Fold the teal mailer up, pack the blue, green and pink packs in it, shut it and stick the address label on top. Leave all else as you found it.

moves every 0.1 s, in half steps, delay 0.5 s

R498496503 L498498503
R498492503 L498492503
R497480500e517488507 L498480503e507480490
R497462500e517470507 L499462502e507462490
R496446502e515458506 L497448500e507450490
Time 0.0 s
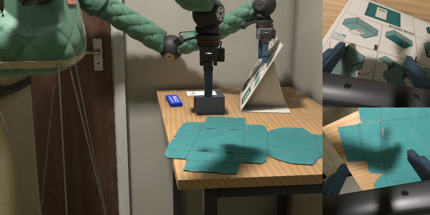C514 R530570573500600500507500600110e450441507 L598570715500600500508500600110e505563787

R496440502e513456506 L496442502e508448489
R496444502e514458508 L496444502e508450489
R499450502e519458508 L498450503e507452490
R499454502e520460509 L499454502e507452490
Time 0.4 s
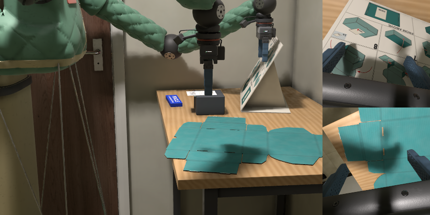C514 R530568573500600500507500600110e450440507 L598568716500600500508500600110e505562787

R499456502e519462508 L499458502e506454492
R498460503e521466508 L499462502e504458491
R498472503e524472507 L498474503e501466491
hold
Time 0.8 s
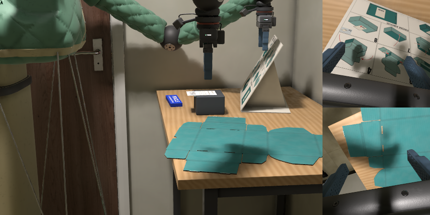C514 R529556573500600500507500600110e449427507 L598556716500600500508500600110e505550787

hold
hold
L499494502
hold
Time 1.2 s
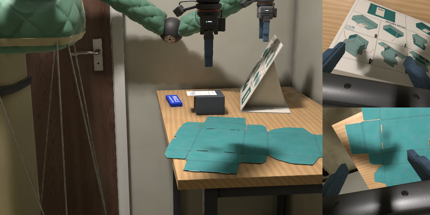C514 R530549574500600500507500600110e449421507 L598549715500600500508500600110e505543787

B500499500
B498495500
B496489499
B495482498
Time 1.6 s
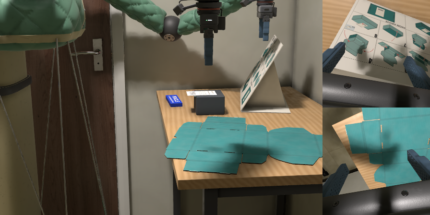C514 R530549573500600500507500600110e450419507 L598549716500600500508500600110e505541787

B493475498
B491470498
B489464497
B487459496
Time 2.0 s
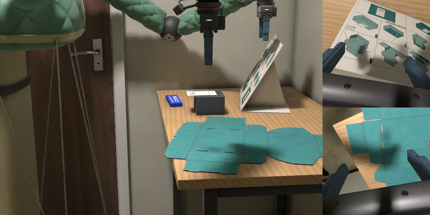C514 R529549572500600500507500600110e449419505 L598549714500600500508500600110e504541785

B485454495
B485452495
B484448495
B483444495
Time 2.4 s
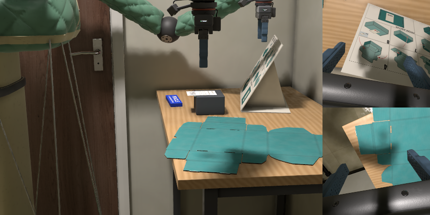C514 R524549559500600500508500600110e443419493 L593549701500600500508500600110e501541773

B482443495
B482441494
B482442494
B482442494
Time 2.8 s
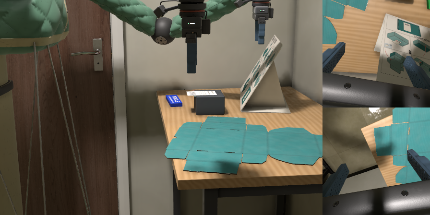C514 R515549541500600500509500600110e436419478 L587548681500600500510500600110e496541758

B482444495
B483445495
B484448495
B485451495
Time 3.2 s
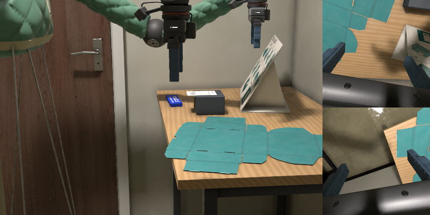C514 R504549516500600501511499599110e424419455 L578549655500600500511500599110e488541733

B486456496
B488461496
B490465496
B491471497
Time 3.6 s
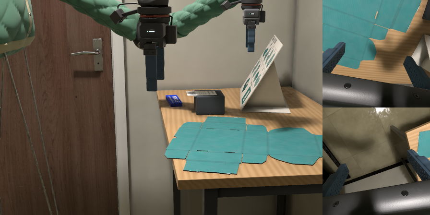C514 R493549492500600500512499599110e412419432 L568548630500600500512500599110e480541709

B493478498
B495484499
B497490499
hold
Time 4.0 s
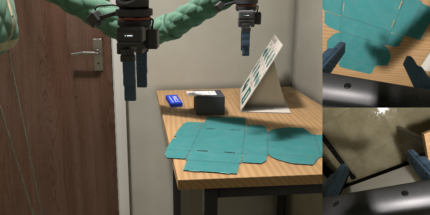C514 R483549472500600500514500599110e400419411 L560549609500600500514500599110e472541686

hold
hold
hold
hold
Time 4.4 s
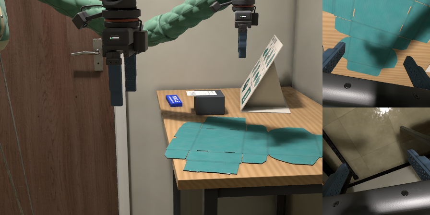C514 R480549465500600501514499599110e397419404 L557548602500600500514500599110e469541680

L480508532500502500497e497478547
L465522568500502500492e482462599
L451534605498502499500e459472621
L441542620497504500495
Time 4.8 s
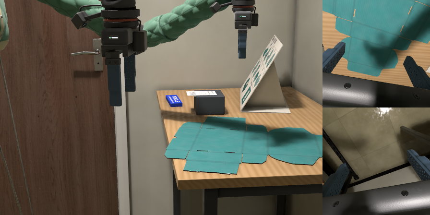C514 R480549464500600500514500599110e396419403 L558549602500600500514500599110e469541679

L436546629499506502500
L439544621500506500496
L441544620500504500500
L444542612500504500497
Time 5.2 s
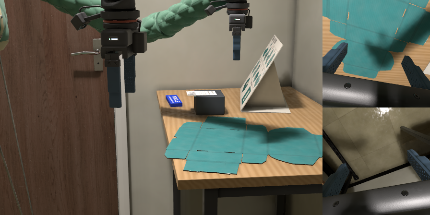C514 R479549464500600501514499599110e396419403 L553552609500600501515499599102e467538689

L453532592500504500500
L465522568
R499498502 L479510537
hold
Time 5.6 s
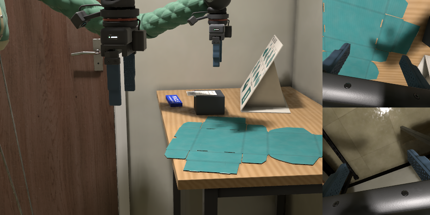C514 R479548465500600500514500599110e396419403 L541561635501600500519500598093e452538713

hold
hold
hold
hold
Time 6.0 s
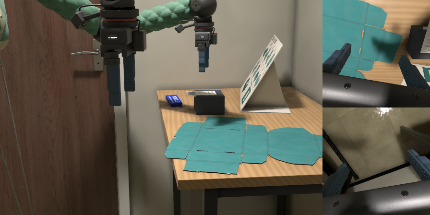C514 R479548464500600500514500599110e396419403 L533568652501600500521500598090e437536730

hold
L494494501
hold
hold
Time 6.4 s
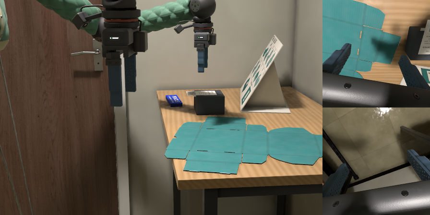C514 R480549465500600500514500599110e396419403 L533568652500600500521500598090e435535731

L498498499
hold
hold
R496496499
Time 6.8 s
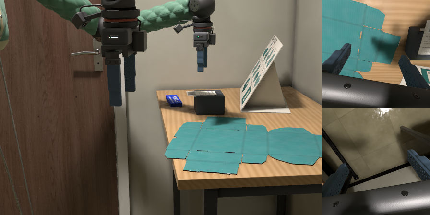C514 R480549465500600500514500599110e396419403 L532567652500600500521500598090e435535731

R495494497
R496494492500502500500
R495492487498504499500
R495490482498506499500
R493488478500506497500
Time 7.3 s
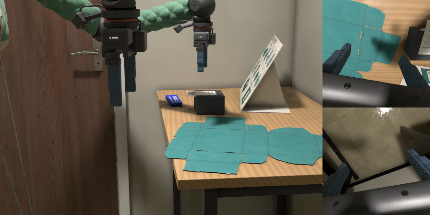C514 R480549465500600500514500599110e396419403 L532568652500600500521500598090e435535731

R493488475500506497500
R491488471500508497500
R490486469498510499500
R490486466498510499500
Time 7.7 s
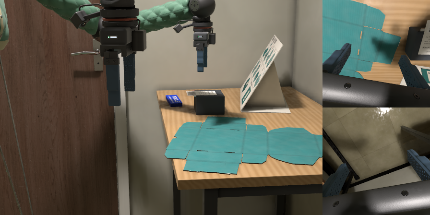C514 R479548463500600500515500599110e395419403 L532567652500600500521500598090e435535731

R486484464500510497500
R486484461500512497500
R483484459500512497500
R483484459500512497500
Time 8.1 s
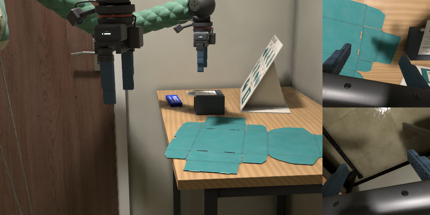C514 R478546458502600500520500598110e389420400 L532567652500600500521500598090e435535731

R481484457500514497500
R479486456500516497500
R478488458500516497500
R477490460502516497500
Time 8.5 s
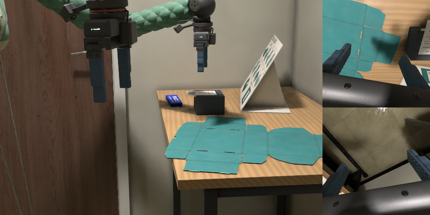C514 R476544450503600499528500596110e380421397 L532568652500600500521500598090e435535731

R476490461502516497500
R473494462502516497500
R474496464502516497500
R474500467504516498500
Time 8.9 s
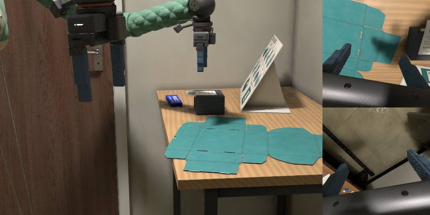C514 R472541440505600499538499592110e367426392 L532567652500600500521500598090e435535731

R475504470505514496500
R475508473505514496500
R476512478503512495500
R477516481503512495500e475536494
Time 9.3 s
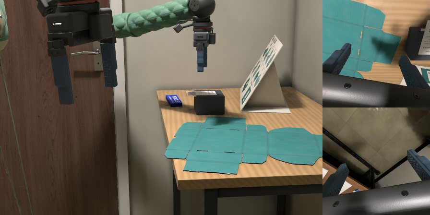C514 R469540433507600500547496588110e357432389 L532567652500600500521500598090e435535731

R478522487505508496500e481530496
R483526493506506495500e485534497
R486532502505504493500e483558496
R490534508505504493500e483584496
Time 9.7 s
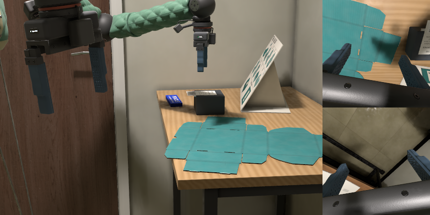C514 R464542427510599503556492583110e345444386 L532567652500600500521500598090e435535731

R494538515505502493500e479610495
R499540522506498492500e483626500
R506546533506496492500e483654503
R515542542506496492500e493666510
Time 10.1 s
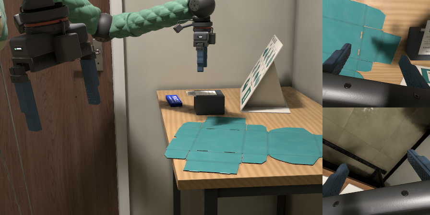C514 R461547424514599506561487579110e338453384 L532567652500600500521500598090e435535731

R522542552506496492500e509662516
R528542561506494492500e518648520
R532540569506494492500e532636525
R532538573505492493500e539624528
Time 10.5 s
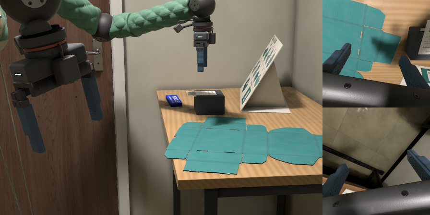C514 R462557427519598510560480577110e335471384 L532567652500600500521500598090e436535731

R534536577503492495500e547616531
R535532583504490498500e558612536
R537528587504490498500e562608541
R536526591504490498500e565602543
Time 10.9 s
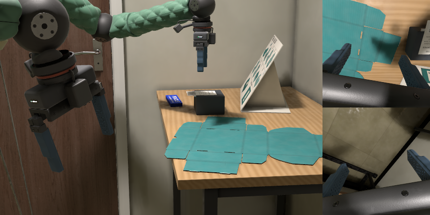C514 R466565436523596515557474578110e336491386 L532567652500600500521500598090e436535731

R536522591502490497500e568592545
R537516597500488497500e573588549
R538510600500488497500e580582553
R538506602500488497500e583574556
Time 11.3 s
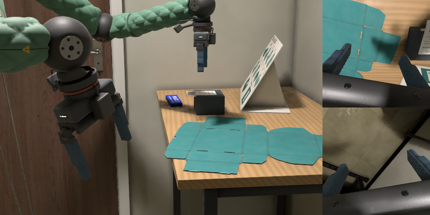C514 R475574454525595520550470581110e346518393 L532567652500600500521500598090e436535731

R539502605500486497500e586568558
R539496605500486497500e588560559
R537492604498486496500e588554559
R536488606498486496500e588548562
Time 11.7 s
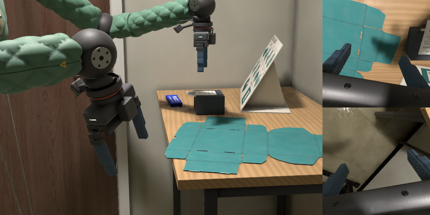C514 R482578470525594522544468584110e356531399 L532567652500600500521500598090e436535731

R534484602498488496500e589540565
R532484601498488499500e592530564
R530484599497490500500e593524565
R530486597496490502500e593518565
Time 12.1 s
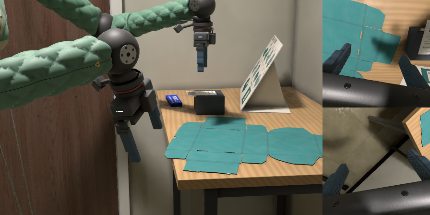C514 R490580492524594524536468588110e371544410 L532568652500600500521500598090e435535731

R528486593495492504500e591512566
R525486586495494507500e591506566
R523488582494494508500e587500564
R520490575493494510500e586494563
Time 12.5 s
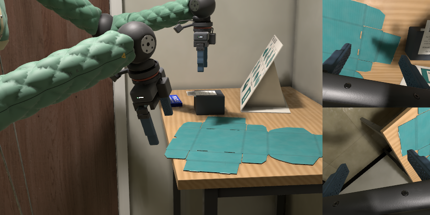C514 R498577513524594525527469591110e388551421 L532568652500600500521500598090e435535731

R519490567493496510500e579488558
R517488563493498510500e574484554
R513488558491498509500e570482554
R512488552491498509500e566480552
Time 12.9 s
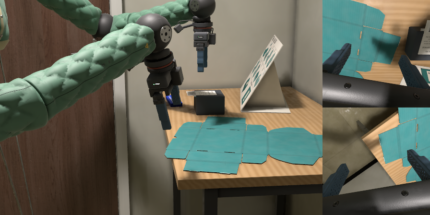C514 R504575532519595523523473594110e406554434 L532568652500600500521500598090e435535731

R511490547491498509500e560480547
R509488543491500506500e555478546
R508488540491500506500e552478544
R508488535492500504500e547478541
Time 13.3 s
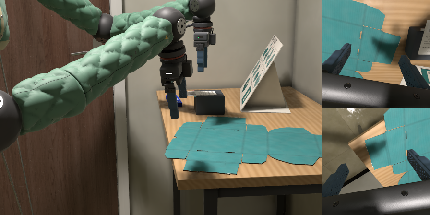C514 R509574547512598518521480595110e421552445 L532568652500600500521500598090e435535731

R505490531492498504500e543480540
R506488526492498504500e538480536
R504488525492500504500e535482537
R502488521493500503500e531482532
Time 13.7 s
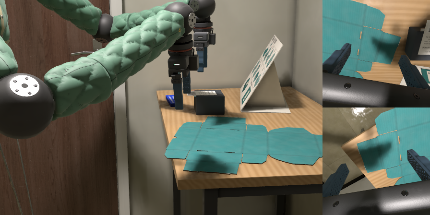C514 R512572558505599511522488597110e436546455 L532568652500600500521500598090e435535731

R500490517494500501500e525486527
R501490513496500502500e523488523
R500494510496500502500e519490521
R501496506
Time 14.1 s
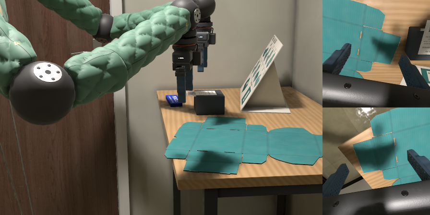C514 R514570564502600506521494598110e441543460 L532568652500600500521500598090e435535731

R499494504
hold
hold
hold
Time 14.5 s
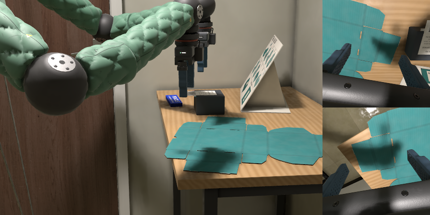C514 R515569569500600501521499598110e447540465 L532568652500600500521500598090e435535731

hold
hold
R497496498
R495494497
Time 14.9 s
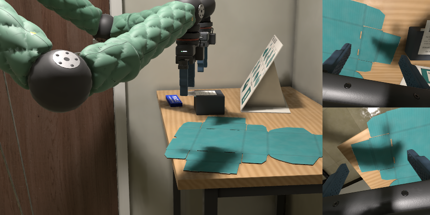C514 R515568570500600500521500598110e447539466 L532568652500600500521500598090e435535731

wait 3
R531522495500500500496e522468501 L530520489499502502500
R567546491501500498491e529462511 L563546476497502500500
R601568485503500500500e527478528 L594570463497500500500
R615582486506500499494e523502550 L611580460497500500500
R622586486506500499500e526506564 L619586456496500499500
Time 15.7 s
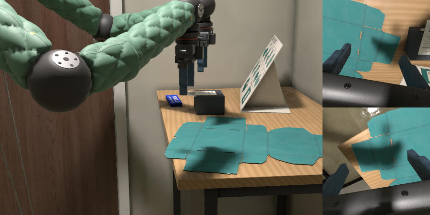C514 R515568569500600500521500598110e447539465 L532568652500600500521500598090e435535731

R622586486505500496496e529504574 L618586458496500499500
R612588486505500496500e529502581 L608588461496500499500
R600596487 L594594463
R567606491502500497500 L564604474
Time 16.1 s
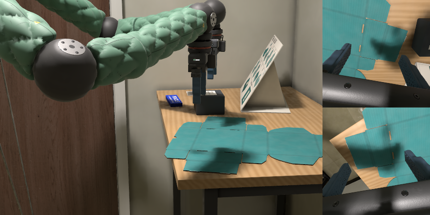C514 R526576568500600501521499598101e451534467 L543576649499600498521502598090e442539723

R531606495 L531604487500500497500
R505582496 L507582497
R498550499 L498548499
R497520498 L497518498
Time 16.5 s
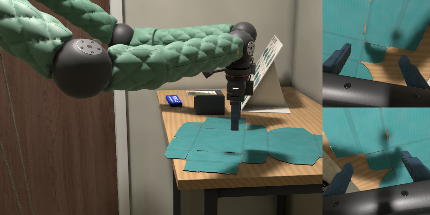C514 R551595566500600505521496598091e456535478 L567595641498600495521506598090e455543703

L497506498
hold
hold
R498504506 L497502490
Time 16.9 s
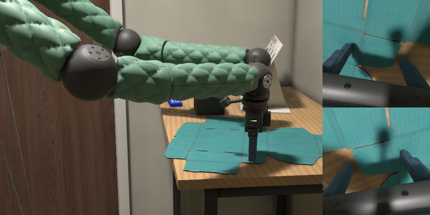C514 R561615564501600506521494598091e456540489 L576616637498600494521507597090e460547690

R501500513 L494498484
R500494514 L494494484
R500490510 L495488489
R498480506506498499500e508490513 L496478492494500501500
